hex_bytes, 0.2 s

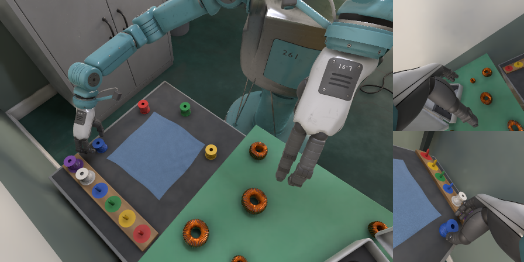R -344 700 377, 0 100 0, -35 0 -94, 47, tips 15 16 124, 22 78 126, 4 78 125. L 137 319 171, 0 100 0, 35 0 94, 96, tips 15 12 123, 21 -106 124, 4 -106 125. Base. Camera 1358, -2 86 51, 100 2 0

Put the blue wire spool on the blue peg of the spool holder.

8027F388B8008008009C580181E8008007DA8008007DF800800800800800800800000800800800800800800800800800800800800
